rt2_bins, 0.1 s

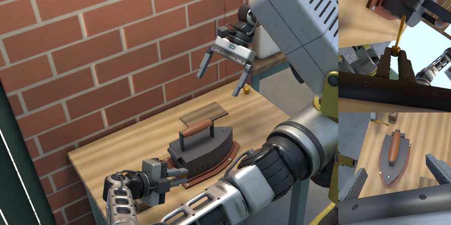R 411 -7 254, 0 65 -76, 97 19 16, 110. L 327 218 108, -8 -91 -41, 25 -42 87, 15. Base. Camera -354 738 1015, 63 -46 -62, -65 -76 -9

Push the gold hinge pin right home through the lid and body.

0 128 128 128 128 128 128 0 127 127 127 127 123 126 255 128 128 128
